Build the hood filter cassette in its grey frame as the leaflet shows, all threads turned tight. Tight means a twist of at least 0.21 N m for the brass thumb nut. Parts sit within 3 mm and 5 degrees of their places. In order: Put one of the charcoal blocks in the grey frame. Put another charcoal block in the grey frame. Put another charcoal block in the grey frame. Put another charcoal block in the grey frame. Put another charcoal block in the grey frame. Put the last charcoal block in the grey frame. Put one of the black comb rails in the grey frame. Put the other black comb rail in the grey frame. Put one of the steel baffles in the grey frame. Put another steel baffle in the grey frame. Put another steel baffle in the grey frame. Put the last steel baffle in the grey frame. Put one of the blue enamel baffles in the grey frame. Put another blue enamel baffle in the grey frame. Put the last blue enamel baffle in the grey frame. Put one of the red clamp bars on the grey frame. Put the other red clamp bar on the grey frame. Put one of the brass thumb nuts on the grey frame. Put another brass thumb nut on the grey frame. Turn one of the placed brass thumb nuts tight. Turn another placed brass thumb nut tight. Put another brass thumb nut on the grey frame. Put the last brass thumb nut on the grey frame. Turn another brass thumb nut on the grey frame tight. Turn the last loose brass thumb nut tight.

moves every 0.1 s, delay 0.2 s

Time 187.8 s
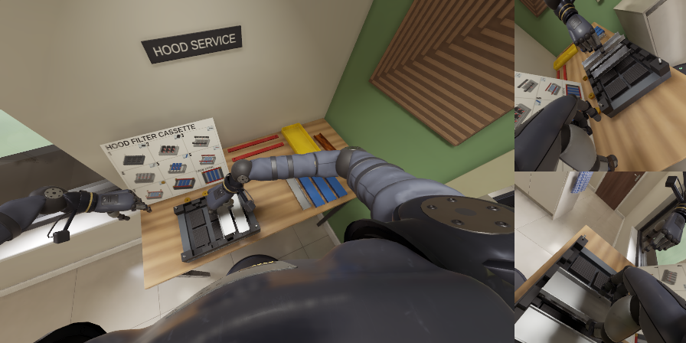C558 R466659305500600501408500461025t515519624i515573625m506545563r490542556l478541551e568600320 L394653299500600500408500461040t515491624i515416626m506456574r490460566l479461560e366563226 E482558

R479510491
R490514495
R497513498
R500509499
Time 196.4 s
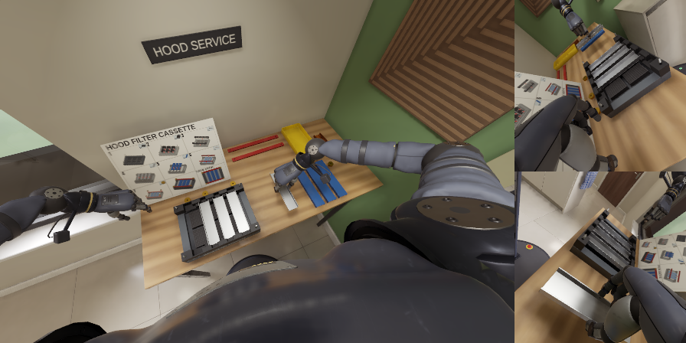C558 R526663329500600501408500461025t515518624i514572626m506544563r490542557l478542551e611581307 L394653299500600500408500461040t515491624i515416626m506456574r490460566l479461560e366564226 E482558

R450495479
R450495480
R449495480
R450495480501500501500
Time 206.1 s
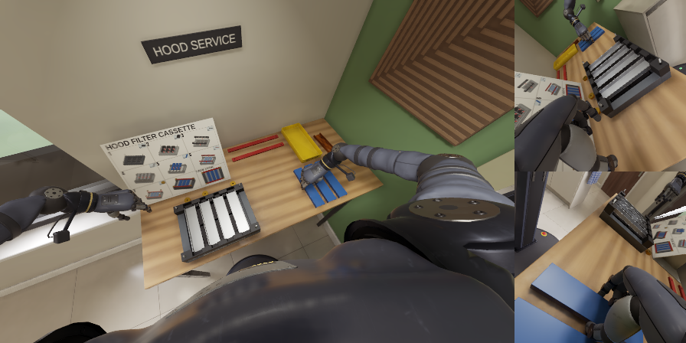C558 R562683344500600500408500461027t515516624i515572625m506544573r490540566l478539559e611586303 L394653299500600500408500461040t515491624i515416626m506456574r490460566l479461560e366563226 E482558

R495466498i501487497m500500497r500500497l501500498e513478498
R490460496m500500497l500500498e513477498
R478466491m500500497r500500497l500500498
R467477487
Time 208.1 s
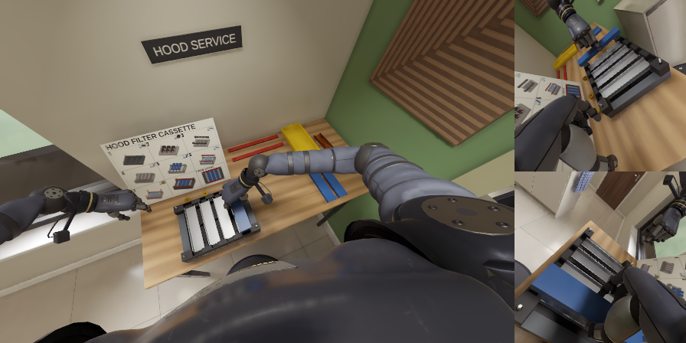C558 R479660311499600501408500461026t515517624i515571626m507545563r490543556l478542551e580596319 L394653299500600500408500461040t515491624i515416626m506456574r490460566l479461560e366563226 E482558

R496513498
R500510499
hold
R500501500
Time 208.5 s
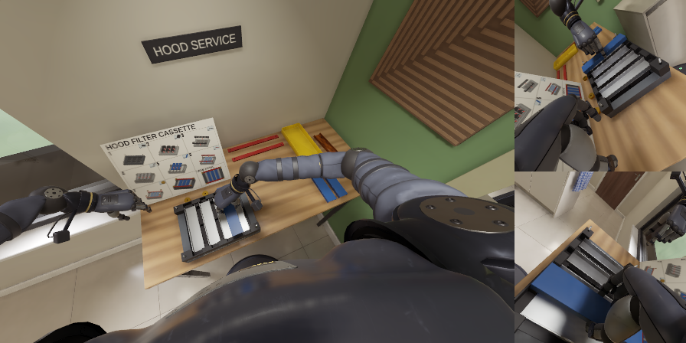C558 R473665308499600501408500461026t514517624i515571626m507545563r490543556l478542551e572600319 L394653299500600500408500461040t515491624i515416626m506456574r490460566l479461560e366563226 E482558

hold
hold
R500501500503500501500
R500503499504501503500
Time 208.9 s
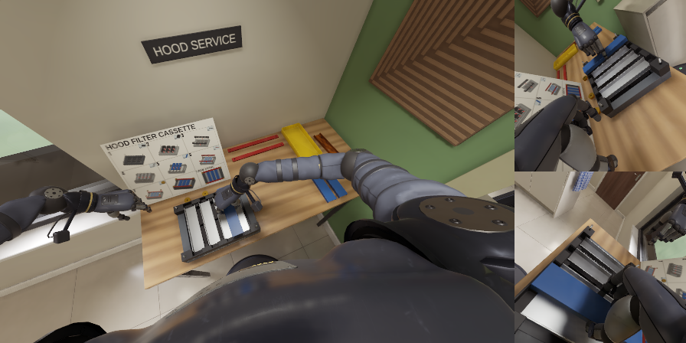C558 R473666308499600501408500461026t514517624i515571626m507545563r490543556l478542551e572601318 L394653299500600500408500461040t515491624i515416626m506456574r490460566l479461560e366563226 E482558

R500505499503501502500
R500505499502500501500
R500504498
R500503498500500500500
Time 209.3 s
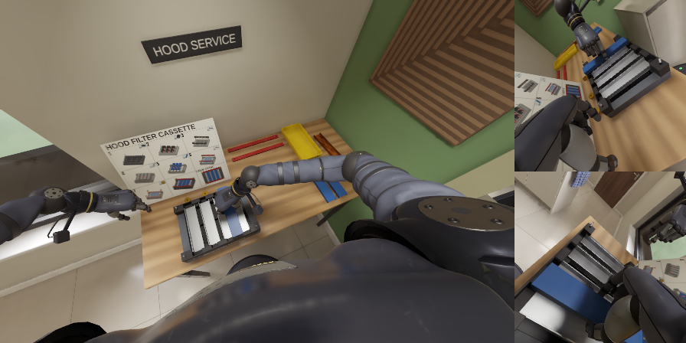C558 R473668308497600506408499462026t514517624i515571626m507545563r490543556l478542551e573602317 L394653299500600500408500461040t515491624i515416626m506456574r490460566l479461560e366563226 E482558

R500503499499500499500
R500503500498500499500
R500504501497500499500
R500504501
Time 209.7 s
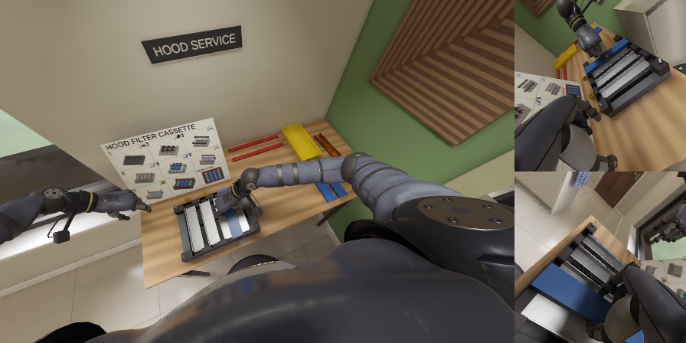C558 R473670308497600505408499462026t514517624i515571626m507545563r490543556l478542551e573603317 L394653299500600500408500461040t515491624i515416626m506456574r490460566l479461560e366563226 E482558

R500504501499500500500
R500503500
hold
hold
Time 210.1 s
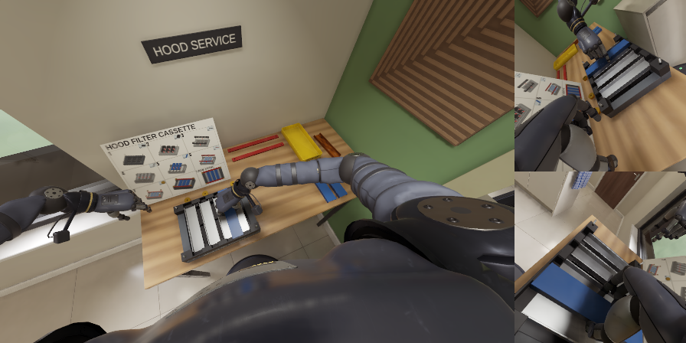C558 R473672308498600502408499462026t515517624i516571626m507545563r490543556l478542551e572603317 L394653299500600500408500461040t515491624i515416626m506456574r490460566l479461560e366563226 E482558

hold
R500500500t501506500i501494499
Rt499500500i500499500
Rt500499500i500502500
Rt500498500i500503500
Rt500497500i500503500
hold
Rt500499500i500503500m500499502r500499502l500499501
R501494500t501503500m500499506r500498504l501498503
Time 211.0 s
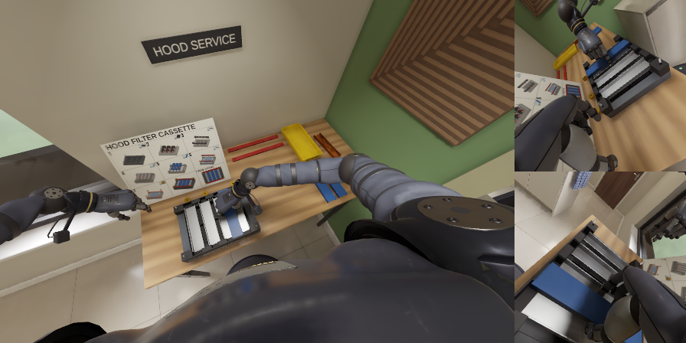C558 R473672308498600502408499462031t515514624i516575626m507545563r490543556l478542551e572603316 L394653299500600500408500461040t515491624i515416626m506456574r490460566l479461560e366563226 E482558

R501486500t500503500m500498507r500497505l501497504
R505480502m500499507r500498506l501499505
R512478505t500499500i499502500m500500505r500500504
R523485509t500499500m500501504r500500504l500499503
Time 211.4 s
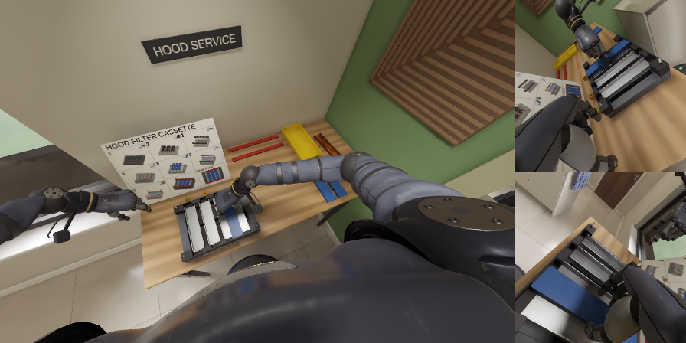C558 R473668308498600502408499462030t515515624i516577626m507543569r490541560l479539554e572602317 L394653299500600500408500461040t515491624i515416626m506456574r490460566l479461560e366563226 E482558

R534494513l500500502
R543501517499499499500l500500502
R549505519r500500502
R551507521
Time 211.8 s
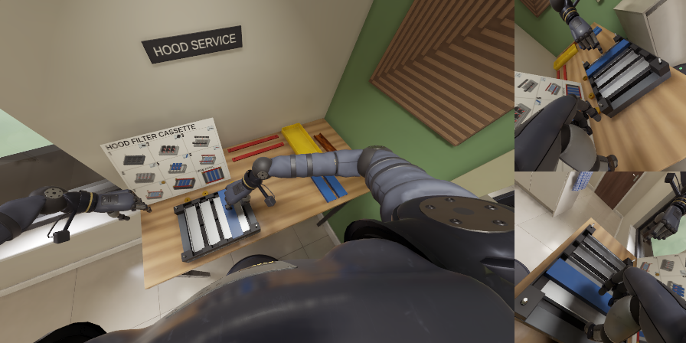C558 R483663312498600502408499462031t515515624i515579626m507543574r490540565l479539558e582597318 L394653299500600500408500461040t515491624i515416626m506456574r490460566l479461560e366563226 E482558

R551507520e534482489
R551507520e530482489
R551508520
R551508520499500499500
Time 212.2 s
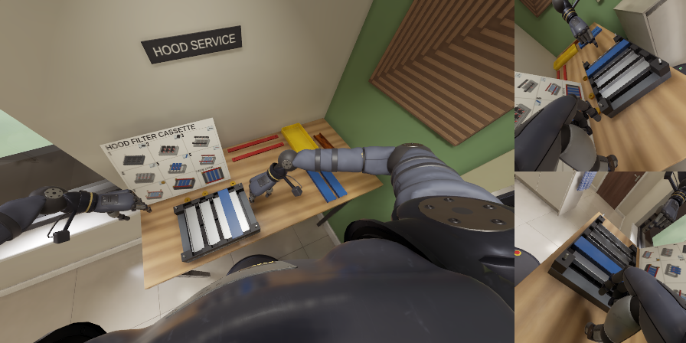C558 R505665321498600501408499461031t515515624i515579626m507544574r490540566l479539559e598590314 L394653299500600500408500461040t515491624i515416626m506456574r490460566l479461560e366563226 E482558

R551507521
R551507520
R551507520
R551507520500500499500
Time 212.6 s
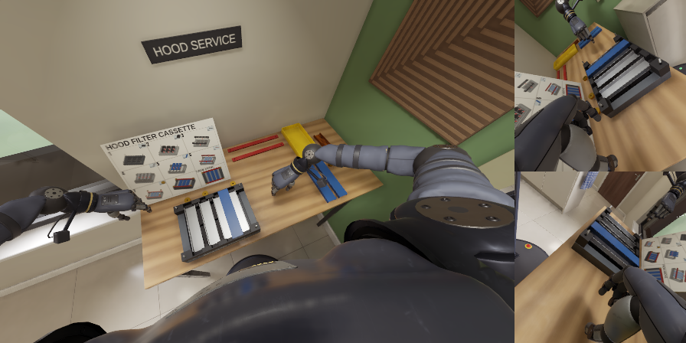C558 R527669330499600501408499461031t515515624i515579626m507544574r490540566l479539559e609584308 L394653299500600500408500461040t515491624i515416626m506456574r490460566l479461560e366563226 E482558

R551507520e509492494
R550508521e506493496
R550507521
R549507519
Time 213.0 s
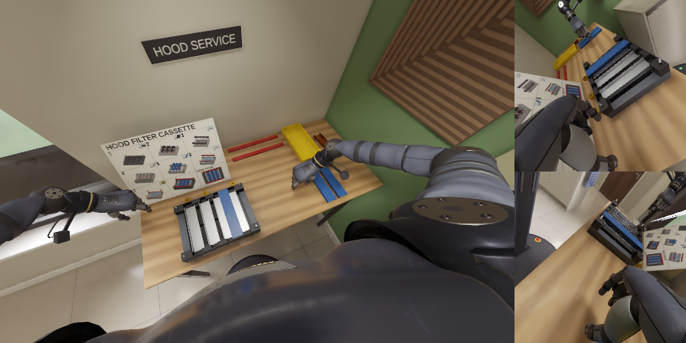C558 R550672339499600500408500461031t515515624i515579626m507544574r490540566l479539559e615580303 L394653299500600500408500461040t515491624i515416626m506456574r490460566l479461560e366563226 E482558

R546507517499500499500
R534505513
R520503509
R509501504
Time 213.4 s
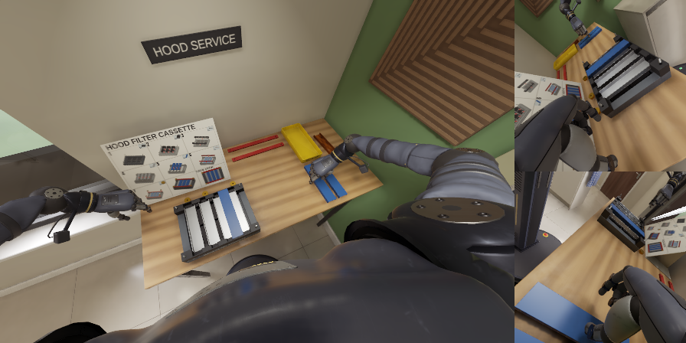C558 R573675349500600500408500461031t515515624i515579626m507544574r490540566l479539559e615580302 L394653299500600500408500461040t515491624i515416626m506456574r490460566l479461560e366563226 E482558

hold
R500500500
hold
hold
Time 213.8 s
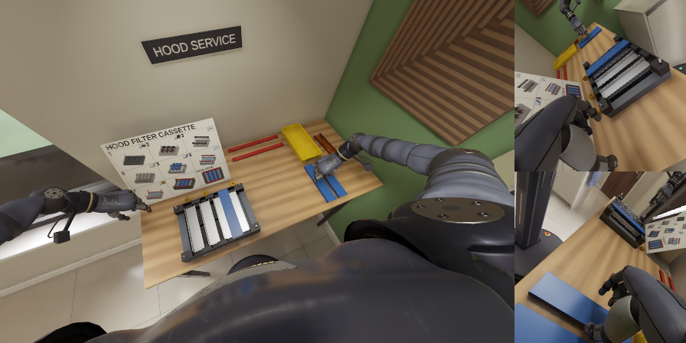C558 R577676350500600500408500461031t515515624i515579626m507544574r490540566l479539559e614581303 L394653299500600500408500461040t515491624i515416626m506456574r490460566l479461560e366563226 E482558

R500504500
R500508500
R499513500
R499517500501500500500
R500515500
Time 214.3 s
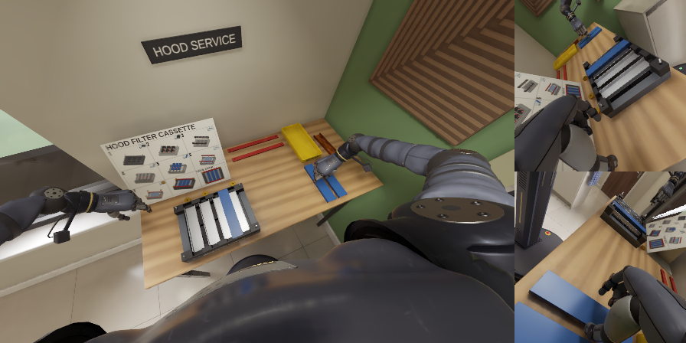C558 R577677350500600500408500461031t515515624i515579626m507544574r490540566l479539559e613583303 L394653299500600500408500461040t515491624i515416626m506456574r490460566l479461560e366563226 E482558

R500509500t500504500i500495500
Rt500505500i500494500
Rt500505500i500494500
R499500500t500499500i500493500
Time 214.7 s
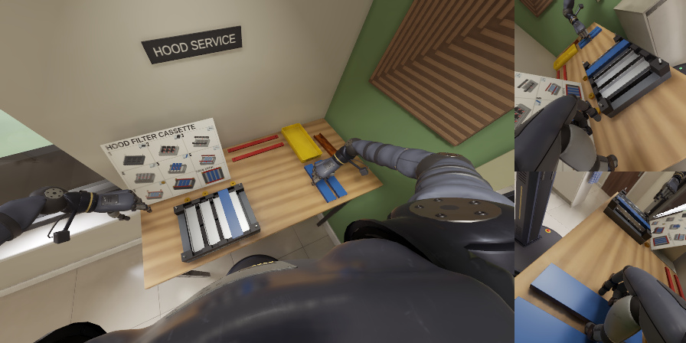C558 R577683350500600500408500461031t515515624i515578626m507544574r490540566l479539559e610586304 L394653299500600500408500461040t515491624i515416626m506456574r490460566l479461560e366563226 E482558

Rt501502499i501495499r500500499
Rt501508499i501492498m500500498r500500498l500500499
Rt501514498i501490497m500500497r500500497l501500497
Ri501490498m500500497r500500497
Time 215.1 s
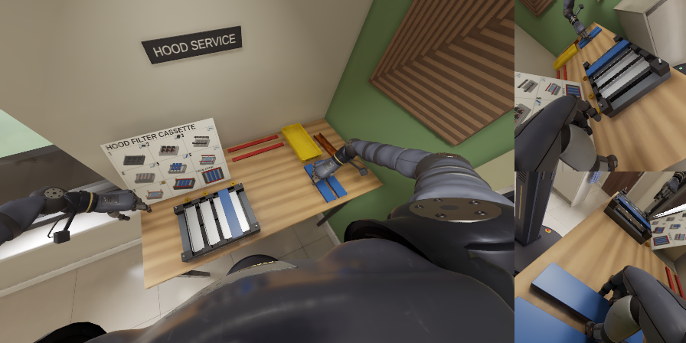C558 R576684350500600501408500461027t515516625i515573626m507544574r490540566l479539559e610587304 L394653299500600500408500461040t515491624i515416626m506456574r490460566l479461560e366563226 E482558

Ri501489498m500500497r500500497l501501497
R500498499m500500497r500500497
R500491499m500500497r499500497l500500498
R500482500m500500497r499500497l500500498e509486500
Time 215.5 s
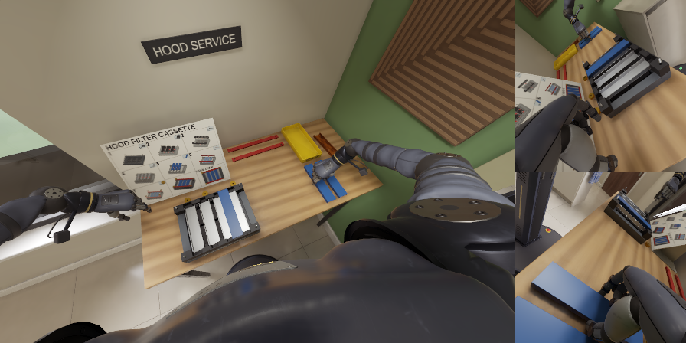C558 R576684350500600501408500461025t515518624i515572625m507544571r491540563l479539556e610587304 L394653299500600500408500461040t515491624i515416626m506456574r490460566l479461560e366563226 E482558

R496473499
R490467496m500500497r500501497l500501498
R479471491
R469479487m500500497l500501498
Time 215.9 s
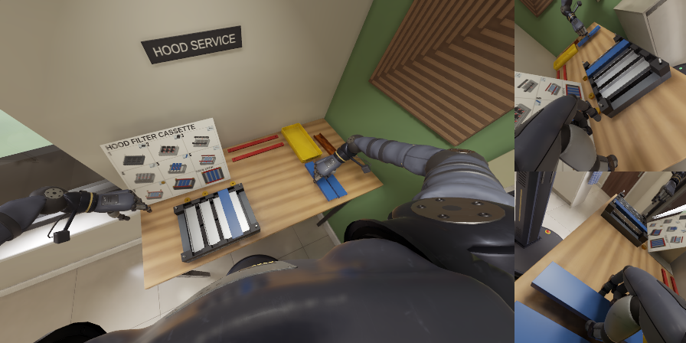C558 R576678350500600501408500461025t515518624i515572625m507544567r490540560l479540554e614581303 L394653299500600500408500461040t515491624i515416626m506456574r490460566l479461560e366563226 E482558

R459487483
R453492481t500512498m500501498r500501499l500501499
R450494480e495502506
R450494480e492503509
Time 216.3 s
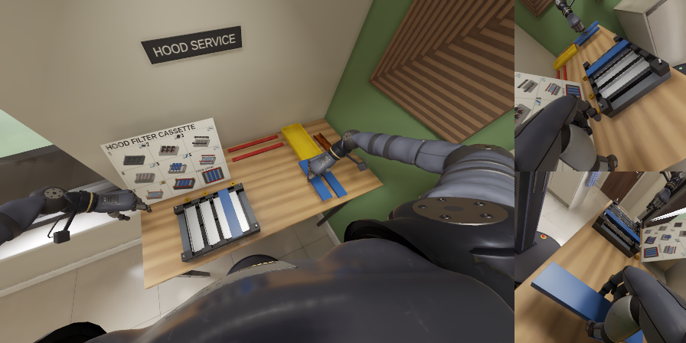C558 R563667345500600501408501461025t515518624i515572625m507544564r490541557l478541552e618576301 L394653299500600500408500461040t515491624i515416626m506456574r490460566l479461560e366563226 E482558

R451494480i502488498r500501499
R450494480
R450494480
R450493480
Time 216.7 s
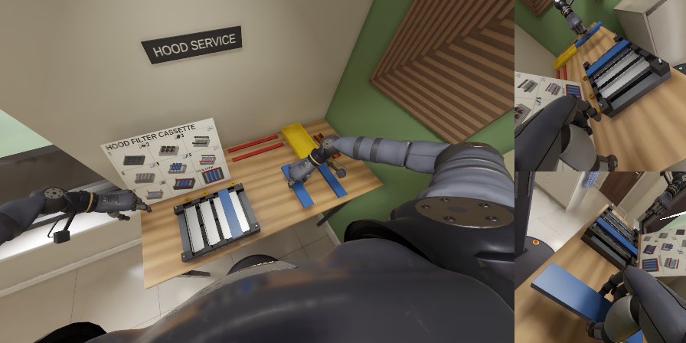C558 R541665336500600501408501461025t515518624i515572625m507545563r490542556l478542551e615578304 L394653299500600500408500461040t515491624i515416626m506456574r490460566l479461560e366563226 E482558

R451494480
R451494480e476511516
R451493480
R451493480
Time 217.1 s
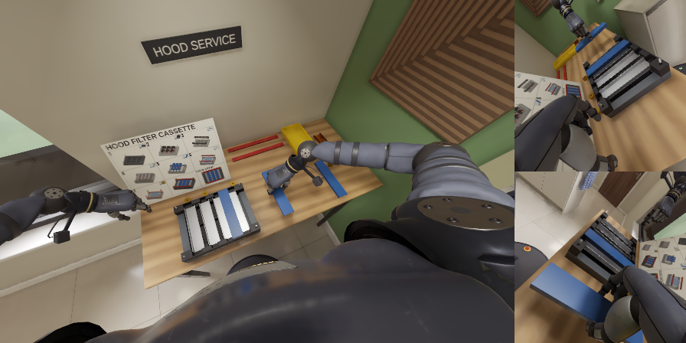C558 R519662327500600501408501461025t515518624i515572625m507545563r490542556l478542551e607584310 L394653299500600500408500461040t515491624i515416626m506456574r490460566l479461560e366563226 E482558

R451494480
R451494480501500501500
R451494480
R451494480
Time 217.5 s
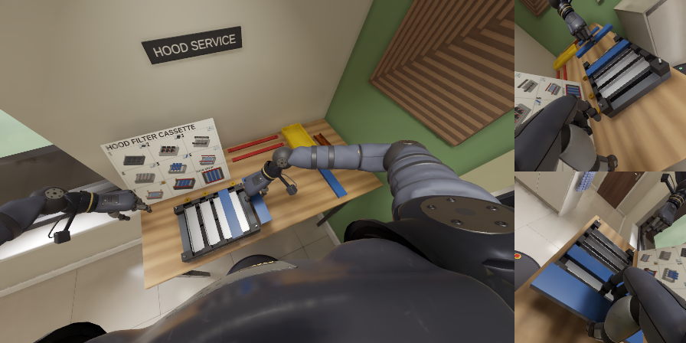C558 R497660318500600501408500461025t515518624i515572625m507545563r490542556l478542551e593590316 L394653299500600500408500461040t515491624i515416626m506456574r490460566l479461560e366564226 E482558

R451494480
R452494480e455510508
R458499483
R466505486
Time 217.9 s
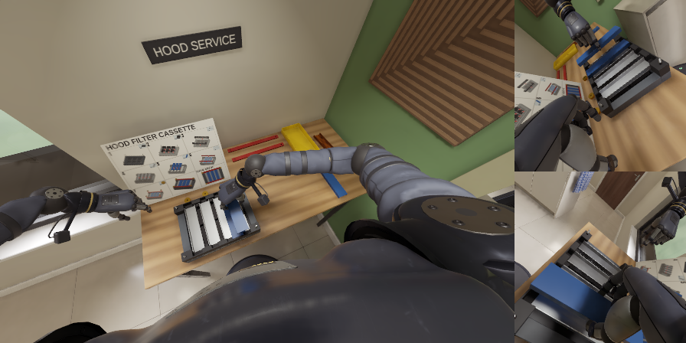C558 R476658309500600501408500461025t515518624i515572625m507545563r490542556l478542551e575597320 L394653299500600500408500461040t515491624i515416626m506456574r490460566l479461560e366564226 E482558

R478514490
R489521495t502512498
R497520498
R500514500
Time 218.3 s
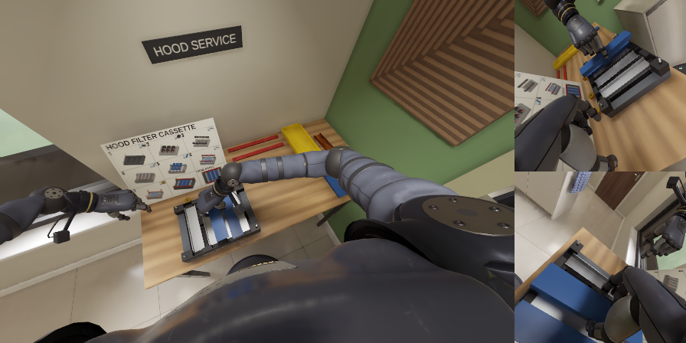C558 R461659303500600501408500461025t514518624i515572625m507545563r490542556l478542551e560601320 L394653299500600500408500461040t515491624i515416626m506456574r490460566l479461560e367563226 E482558

R501507501
hold
hold
R500501500502499501500
